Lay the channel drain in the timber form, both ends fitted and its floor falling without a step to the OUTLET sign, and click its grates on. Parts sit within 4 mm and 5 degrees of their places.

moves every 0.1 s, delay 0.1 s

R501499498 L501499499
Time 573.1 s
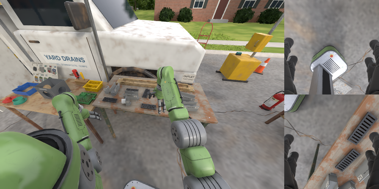C542 R522626368491600503461494592126t518426647i518574647m482574647r482426647e538583292 L404643340503599513584490553126t518574647i518426647m482426647r482574647e441613273 E517542

R501497498 L501496499
R501491499e500491501 L500490499e500492501
R501482499e500484501 L500483498e500484501
R500475498e500478501 L501476498e500478501
R500475498e500477501 L501475498e500477501
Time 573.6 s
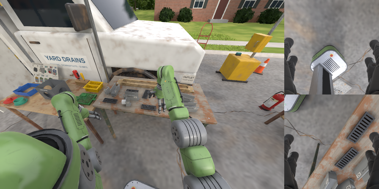C542 R522624368491600503461494592126t518426647i518574647m482574647r482426647e538582292 L404642340503599513584490553126t518574647i518426647m482426647r482574647e441612273 E517542

R501475498e500476501 L501475498e499477501
R501478498e500478501 L501477499e500478501
R501478499e500478501 L500477499e500478501
R500478499e500478501 L500477499e500478501
R501481498e500480500 L501481499e500481501
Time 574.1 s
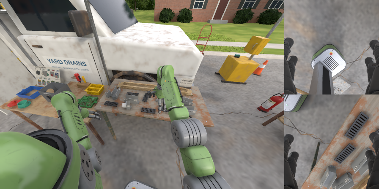C542 R522624368491600503461494592126t518426647i518574647m482574647r482426647e538583292 L404642340503599513585490553126t518574647i518426647m482426647r482574647e441613273 E517542

R501488498e501486500 L501488498e501488500
hold
hold
hold
hold
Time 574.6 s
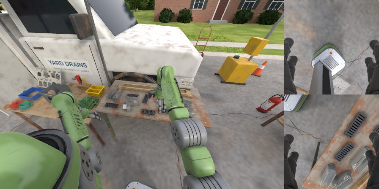C542 R522625368491600503461494592126t518426647i518574647m482574647r482426647e538582292 L404643340503599513584490553126t518574647i518426647m482426647r482574647e441612273 E517542

L501499499
R504499499501500499500t500505500i500495500m500495500r500505500 L498499498500500502500t500495500i500505500m500505500r500495500
R513499502502499496500t500510500i500490500m500490500r500510500 L491499495498501505500t500489500i500511500m500511500r500489500
R525500505504498492500t500512500i500489500m500489500r500511500 L482498492496501508500t500488500i500512500m500512500r500488500
R537500508506497488500t500510500i500489500m500489500r500511500 L472498490495502513500t500490500i500511500m500511500r500489500
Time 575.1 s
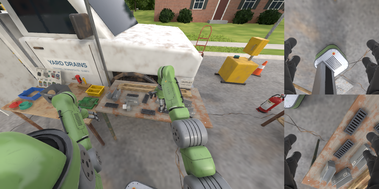C542 R528625370497600506459493591113t518435647i518565647m482565647r482435647e539582292 L399643338497599510585498552112t518564647i518436647m482436647r482564647e441611273 E517542

R550501511508496483500t500507500i500496500m500496500r500504500 L462499488493503518500t500493500i500504500m500504500r500496500
R562501513510495478500t500505500i500496500m500496500r500504500 L453499485491504523500t500495500i500504500m500504500r500496500
R570502513511493474500t500502500i500500499m500500499r500500499 L446499484489506528500t500501501i500505501m500505501r500495501
R577502513512490471500t500503501i500484501m500484501r500516501e511523487 L441498486488509532500t500490502i500527500m500527500r500473500e500507501
R577502511511488469500t500497500i500499500m500499500r500501500 L440497489487510533500t500501500i500502500m500502500r500498500
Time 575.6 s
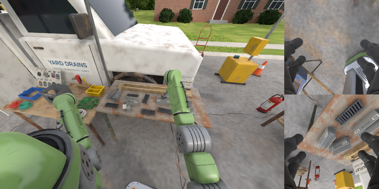C542 R563627378535590525446497584098t518443647i518557647m482557647r482443647e544591287 L371643331455589496581543540094t518557648i518447648m482447648r482553648e440615274 E517542

R573502508511487468500t500501500i500498500m500498500r500502500 L443494493488512534500t500493500i500508500m500508500r500492500
R564503507511486467500t500500499i500504499m500504499r500495499 L450489499488513534500t500503498i500488499m500488499r500512499
R555503506510485467500t500502499i500502499m500502499r500498499 L457480506488515534500
R546503504509484467500e504523485 L465472513488516533500e503524497
R536502503508483468500 L473465519488517532500
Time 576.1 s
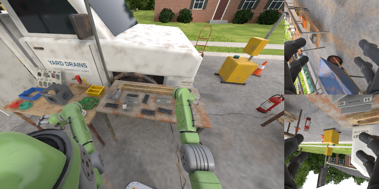C542 R594627383566557550431519570096t518444647i518555647m482555647r482444647e549607278 L346636332414551495550586511093t518555647i518446647m482446647r482554647e441622273 E517542

R525501501508481468500 L482460525488519532500
R516498500507481468500 L491458530488520531500
R506495499505481468500 L501458534488521530500
R497490498504480468500 L510459538487522530500
R489487496503480468500 L518463541486522529500
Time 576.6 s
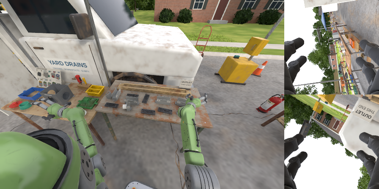C542 R603623385561506579433558547096t518444646i518556646m482556646r482444646e552622259 L340610351404495527489597478095t518556646i518444647m482444647r482556647e442629272 E517542

R482484495502480469500 L526468543486523527500
R475483494500480469500 L534473544485523526500
R471484491499480468500 L540479543484524526500
R468487489498480468500 L545486540483524526500
R466491487497480469500 L550493537482524525500
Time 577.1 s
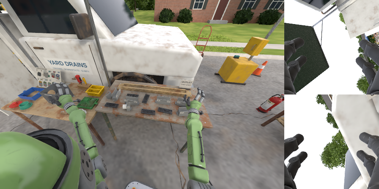C542 R590615383528483595460588527096t518444646i518556646m482556646r482444646e553629250 L356597374429470564440574469095t518556646i518444647m482444647r482556647e443631271 E517542

R465495485496480469500e501502486 L552500534481523523500
R466501483495481468500e501498488 L553507529481523523500
R469506482494481468500 L553514524480522523500
R473511480492482468500e501500497 L551521518478521522500e501492498
R478516477490483468500e501502497 L547525512477520522500e500489498
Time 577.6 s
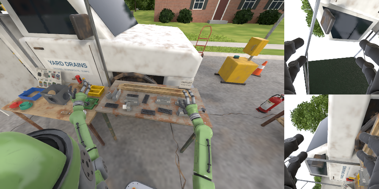C542 R571617375485490598511599511096t518444646i518556646m482556646r482444646e553631242 L385602392474478594406530481095t518556646i518444647m482444647r482556647e443633270 E517542

R485519475489484468500 L543531505476519522500
R492521473488485468500 L537535498475518521500
R501521471486487468500 L530538491474517521500
R510519468485488468500 L522538484474515521500
R519515466483489468500 L515538478473513521500
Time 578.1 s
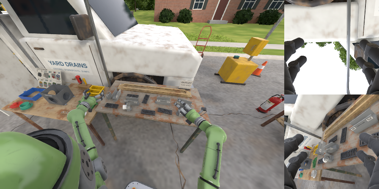C542 R566630361465529589564577500096t518444646i518556646m482556646r482444646e553630239 L406623392507520598401488510095t518556646i518444647m482444647r482556647e444629269 E517542

R528510464482491468500 L507535472472511521500
R537507461481493468500 L498531466472508521500
R546504457480495468500 L490525460472506521500
R553502453478497469500 L483519455471505521500
R555502452478499471500 L478511453473503521500
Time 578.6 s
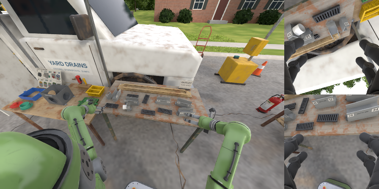C542 R589636337489576564598521493096t518444646i518556646m482556646r482444646e556623240 L404642371502571570417462540095t518556646i518444647m482444647r482556647e444624268 E517542

R553501454480501474500 L476505454475501519500
R547501457482502477500 L477502458478500516500
R539501463485503482500 L480500464483499513500
R530500471488503486500 L484500472487498510500
R521500479492503490500 L489500480490498507500
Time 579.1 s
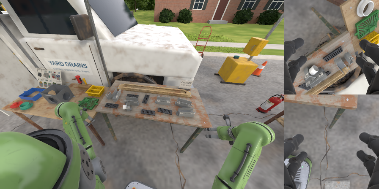C542 R613638316522590539598481490096t518444646i518556646m482556646r482444646e557621240 L392644350479589541428458555095t518556646i518444647m482444647r482556647e445621267 E517542

R512500487495502494500 L493499487494499505500
R505500493
hold
R500499499
hold
hold
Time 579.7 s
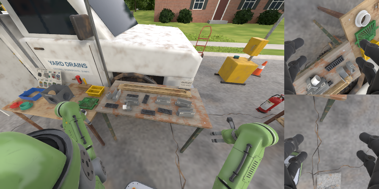C542 R616638312527590534596475489096t518444646i518556646m482556646r482444646e557621239 L390644347475590536429457556095t518556646i518444647m482444647r482556647e445620267 E517542

hold
R500499498 L500499498
hold
L500499498
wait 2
L493502494500498500500
L485505489500496500500
L476508483500493500500
R499499498 L468511479500490500500
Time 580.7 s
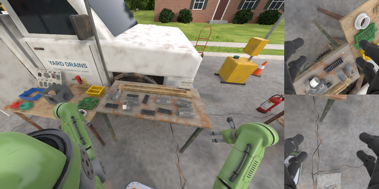C542 R616638312527590534596475489096t518444646i518556646m482556646r482444646e557621239 L387645345474590536428458554095t518556646i518444647m482444647r482556647e445621266 E517542

L463513476500489500500
L461513475500488501500
L463513475500489501500
L467511477501490501500
L474508482501492501500
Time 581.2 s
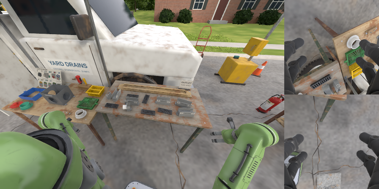C542 R616637312527590534596475489096t518444646i518556646m482556646r482444646e557621239 L368652332468590530418458539095t518556646i518444647m482444647r482556647e442623266 E517542

L483505488500494501500
L492502493
L498500497
hold
hold
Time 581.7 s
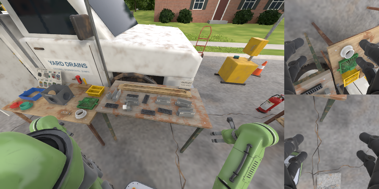C542 R616637312527590534596475489096t518444646i518556646m482556646r482444646e557621239 L359655327464589527415457531095t518556646i518444647m482444647r482556647e440624266 E517542

hold
hold
B503500500
B509501501
B516501503
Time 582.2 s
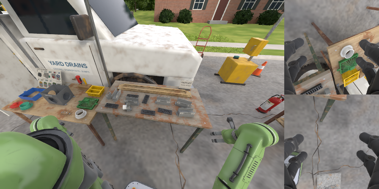C541 R616637312527590535596475489096t518444646i518556646m482556646r482444646e557621241 L359655328464589528416457531095t518556646i518444647m482444647r482556647e440624267 E517542

B522502504
B528502504
B534503505
R501501502 B540503506
B544504506
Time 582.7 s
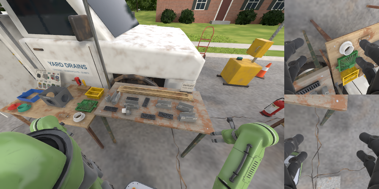C542 R616637312527590535596475489096t518444646i518556646m482556646r482444646e557621240 L359655327464589527416457531095t518556646i518444647m482444647r482556647e440624267 E517542

B548504507
B551504508
B555505508
B557505508
B560505509
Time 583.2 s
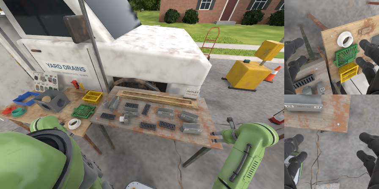C542 R616637312527590535596475489096t518444646i518556646m482556646r482444646e556621237 L359655327464589527416457531095t518556646i518444647m482444647r482556647e439624264 E517542

B561505510
B561505509
B561505509
B560505509
B559505509
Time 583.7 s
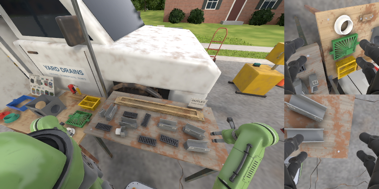C542 R616638312527590534596475489096t518444646i518556646m482556646r482444646e557621239 L359655327464589527416457531095t518556646i518444647m482444647r482556647e440624266 E517542

B556505508
B553504508
B550504508
B546504507
B541504506
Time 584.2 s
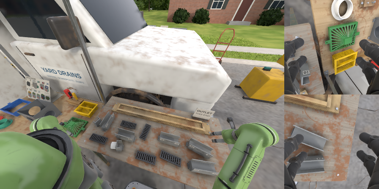C542 R616638311527590534596475489096t518444646i518556646m482556646r482444646e557621239 L359655327464589527416457531095t518556646i518444647m482444647r482556647e440624265 E517542

B536503505
B531502505
B525502504
B519502503
B512501502
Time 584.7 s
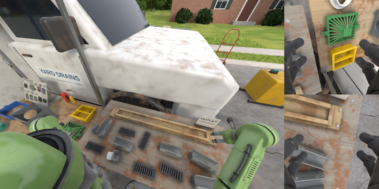C542 R616638311527590534596475489096t518444646i518556646m482556646r482444646e557621238 L359655326464589527416457531095t518556646i518444647m482444647r482556647e440624265 E517542

B506500501
hold
hold
hold
hold
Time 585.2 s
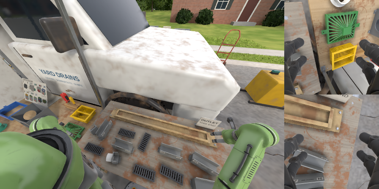C542 R616637312527590534596475489096t518444646i518556646m482556646r482444646e557621239 L359655327464589527416457531095t518556646i518444647m482444647r482556647e440624266 E517542

hold
E496501
E478504
L500499498 E452508
E434511
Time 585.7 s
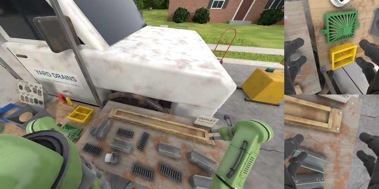C543 R609637321525590536597475497096t518444646i518556646m482556646r482444646e556620244 L352655316462589524413457525095t518556646i518444647m482444647r482556647e437624261 E513543

E437510
E458507
hold
hold
hold
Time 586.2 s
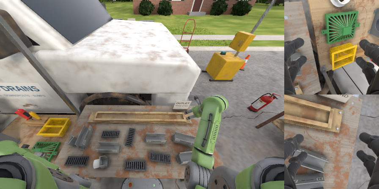C545 R587637345516590541595475518096t518444646i518556646m482556646r482444646e552620258 L337654283458589515410457505095t518556646i518444647m482444647r482556647e432623248 E500545

hold
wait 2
R494501500499495499500
R486502503499489498500
R476504506498482496500
R469506507497476495500
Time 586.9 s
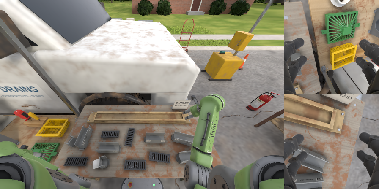C545 R583637346514590541593474526096t518444646i518556646m482556646r482444646e551620258 L337654282458589515410457505095t518556646i518444647m482444647r482556647e432623248 E500545

R464506509498472494500
R461507510498471494500
R460507508499470494500
R461507507499469494500
R461507505500470494500
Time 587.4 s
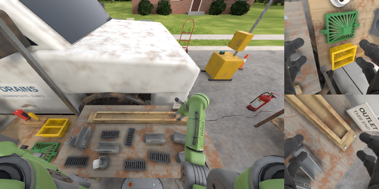C545 R561641351502591542560465572096t518444646i518556646m482556646r482444646e548622259 L337654282458589515410457505095t518556646i518444647m482444647r482556647e432623248 E500545

R460508503500470494500e495508503 Le500499500
R460507501500469494500
R461506499501469494500
R461507497501470494500
R461507495502470494500
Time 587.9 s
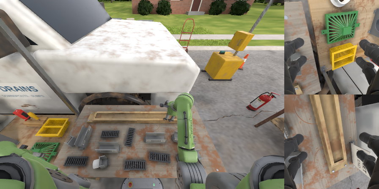C545 R541644353491591540511461591096t518444646i518556646m482556646r482444646e546625260 L337653282458589515410457505095t518556646i518444647m482444647r482556647e432622248 E500545

R461507493502469494500
R461507492502469494500
R461507491503470495500
R461507490504470496500
R462507488504469496500
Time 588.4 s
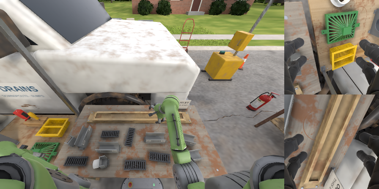C545 R516649349479591535451460577096t518444646i518556646m482556646r482444646e542628260 L337653282458589515410457505095t518556646i518444647m482444647r482556647e432622248 E500545

R462508486504469495500
R462507485504470496500
R462507485505470497500
R462507484506470497500
R463507482506470497500
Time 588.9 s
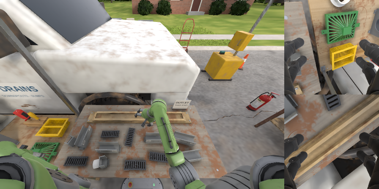C545 R497653342470591528416461538096t518444646i518556646m482556646r482444646e540629259 L337653282458589515410457505095t518556646i518444647m482444647r482556647e432622248 E500545

R464507481506470497500
R465507481507470498500
R465507479507470499500
R466507478507470499500
R467507476508470499500
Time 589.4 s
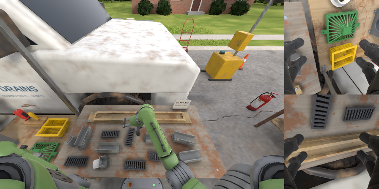C545 R474658331460590519409465476096t518444646i518556646m482556646r482444646e536632259 L337654282458589515410457505095t518556646i518444647m482444647r482556647e432622248 E500545

R468507475508470499500
R469507474508470500500
R470507473508470500500
R471507471509470501500
R472507469509471501500
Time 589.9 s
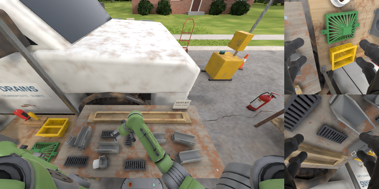C545 R456662317454589508438475426096t518444646i518556646m482556646r482444646e532635258 L337654282458589515410457505095t518556646i518444647m482444647r482556647e432622248 E500545

R474507467509471502500
R475507466508471502500
R476507465508471502500
R477507465509471503500
R478506467509473504500
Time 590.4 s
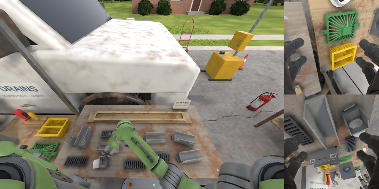C545 R443666301451587498482487403096t518444646i518556646m482556646r482444646e530636256 L337653282458589515410457505095t518556646i518444647m482444647r482556647e432622248 E500545

R480506470507476504500
R486505477505482503500
R491502484504488503500
R496501491502494502500
hold
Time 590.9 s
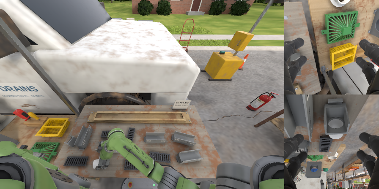C545 R433669286448585488522500403096t518444646i518556646m482556646r482444646e528637254 L337654282458589515410457505095t518556646i518444647m482444647r482556647e433622248 E500545

hold
R502499500500500500500
hold
R500501499t500504500i500497500m500497500r500503500
R497507497t500509500i500491500m500491500r500509500
R494513494500501500500t500512500i500487500m500487500r500513500
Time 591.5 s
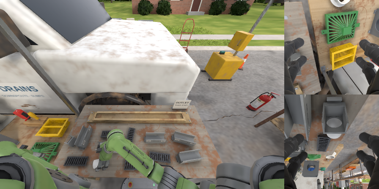C545 R432670286448585488523500403093t518446646i518555646m482555646r482445646e528637254 L337654282458589515410457505095t518556646i518444647m482444647r482556647e432622248 E500545

R492519492i500487500m500487500r500513500
R490521493t500506500i500488500m500487500r500512500
R490519495t500503500i500488500m500488500r500512500
R492514496t500504500i500488500m500488500r500512500
R496509497t500506500i500495500m500495500r500505500
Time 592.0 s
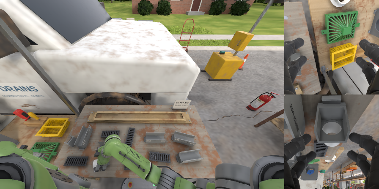C545 R426680283448585488522500402061t518458646i518535646m482534646r482465646e526639254 L337654282458589515410457505095t518556646i518444647m482444647r482556647e432622248 E500545

Rt500511500i500501500m500495500r500505500
R500500500t500504500i500494499m500495499r500505499
Rt500516497i500474493m500474493r500526493
Rt500529490i500452479m500456480r500544480
R501499499t500540482i500444467m500451469r500549469
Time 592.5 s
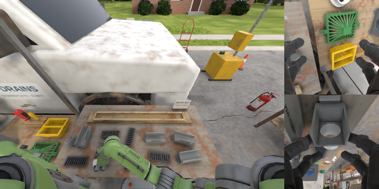C545 R426682283448585488522500402051t518465647i518531646m482519644r482481644e526639254 L337653282458589515410457505095t518556646i518444647m482444647r482556647e432622248 E500545

Rt500537485i500450473m500472483r500528483
Rt500535488i500452478m500481491r500519491
Rt500528492i500460485m500489497r500511497
R502498500t500521496i500469491m500497501r500503501
Rt500514497i500476494m500503502r500497502
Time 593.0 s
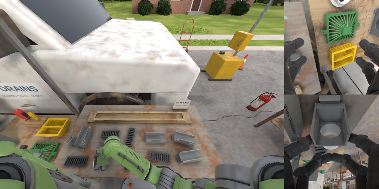C545 R426682283448585488522500402049t518466646i518531647m482505640r482494640e526639254 L337654282458589515410457505095t518556646i518444647m482444647r482556647e432622248 E500545

Rt500511498i500480496m500507503r500493503
Rt500509499i500484497m500509503r500491503
Rt500508499i500487497m500510503r500490503
R501493499500501500500t500506499i500489498m500509503r500491503
R502483500i500490498
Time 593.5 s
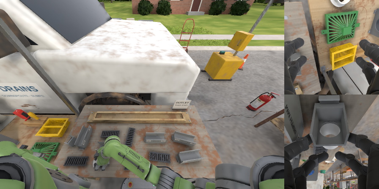C545 R426680283448585489521500402051t518464647i518531647m482516644r482483644e526639254 L337654282458589515410457505095t518556646i518444647m482444647r482556647e432622248 E500545

R508470502500504500500t500510498i500485497m500499500r500501500
R517459507499509500500t500515497i500480495m500492497r500508497
R528457513499515499500t500518496i500475493m500487495r500513495
R538462517499521499500i500476493m500490496r500510496
R545471521499525500500t500514497i500479494m500497499r500503499
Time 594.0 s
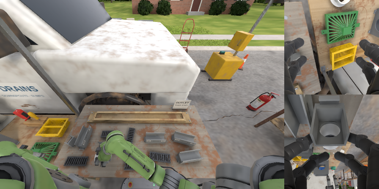C545 R437661289447585499500499400050t518465647i518531647m482508641r482491641e532637252 L337654282458589515410457505095t518556646i518444647m482444647r482556647e433622248 E500545

R547480523499527500500t500511498i500483496m500505502r500495502
R549487524499529500500t500509499i500486497m500509503r500491503
R549491524500529500500t500508499i500488497m500510503r500491503
R549495524500529500500t500507499i500489498m500508502r500492502
R550498525499529500500t500509499i500487498m500502501r500498501
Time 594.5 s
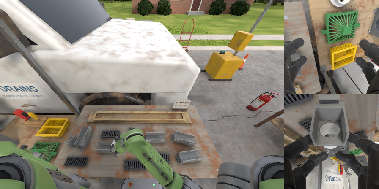C545 R460654301451584523454497411051t518464647i518531647m482516644r482484644e543636245 L337653282458589515410457505095t518556646i518444647m482444647r482556647e432622248 E500545

R550501525499529500500t500513498i500481496m500495499r500505499
R550503525500529500500t500518496i500475493m500487496r500513496
R550503524500530500500
R550503525500530500500t500515497i500479494m500496498r500504498
R549503525500529500500t500511498i500483496m500505502r500495502
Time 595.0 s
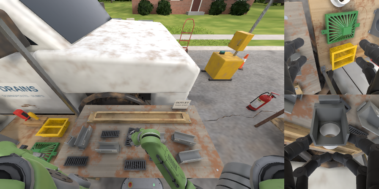C545 R489655317471584545412495452050t518465647i518531647m482507641r482493641e552635235 L337653282458589515410457505095t518556646i518444647m482444647r482556647e432622248 E500545

R549503525500529500500t500509499i500486497m500509503r500491503
R549503525500530500500t500507499i500488497m500510503r500490503
R549504526500530500500t500507499i500490498m500508502r500492502
R549503526501529501500t500506499r500494502
R550503526501529501500t500510498i500486497m500499500r500501500
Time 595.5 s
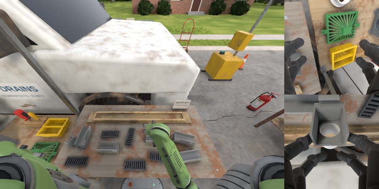C545 R516657331496584553400493504052t519464647i518531647m482519645r482481645e550635235 L337653282458589515410457505095t518556646i518444647m482444647r482556647e432622248 E500545

R549503526501530500500t500514498i500481495m500492498r500508498
R549503526501530500500t500518496i500475492m500487495r500514495
R549503526501529500500i500476493m500490496r500511496
R549503526501529500500t500513497i500480494m500498499r500502499
R549503526501530500500t500510498i500484496m500506503r500494502
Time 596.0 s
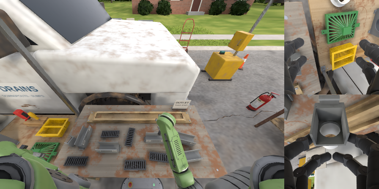C545 R543659346523584549416492554050t519465647i518531647m482508641r482492641e545635246 L337653282458589515410457505095t518556646i518444647m482444647r482556647e432622248 E500545

R549503526501530500500t500508499i500486497m500509504r500490504
R550502527501529500500t500507499i500489498m500509503r500491503
R550502527501529500500t500507499i500490498m500507502r500493502
R549503527502529500500i500489498m500503501r500497501
R549503526502529500500t500511498i500485496m500498499r500502499
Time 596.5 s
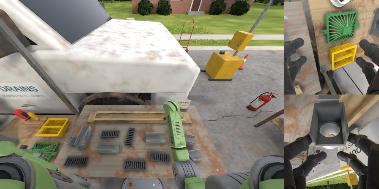C545 R570661360545584531457490590052t519464647i518531647m482519645r482481645e545631267 L337653282458589515410457505095t518556646i518444647m482444647r482556647e432622248 E500545

R548503525501528500500t500515497i500480495m500491497r500508497
R545506524501526499500t500516497i500478494m500490496r500510496
R536510519502520499500t500515497i500479494m500493498r500507498
R523513511502513500500t500513498i500481495m500499500r500501500
R512511504501507500500t500510498i500484496m500505502r500495502
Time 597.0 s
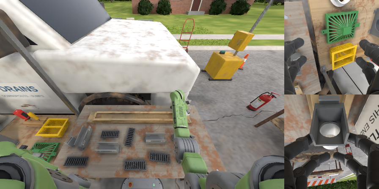C545 R590666370554584512497488599051t519464647i518531647m482510642r482490642e549624287 L337653282458589515410457505095t518556646i518444647m482444647r482556647e432622247 E500545

Rt500508499i500487497m500508503r500492503
R500500499t500507499i500489497m500508502r500492502
Rt500506499i500490498m500506502r500494502
Rt500508499i500488497m500502500r500498500
Rt500512498i500483496m500496499r500504499
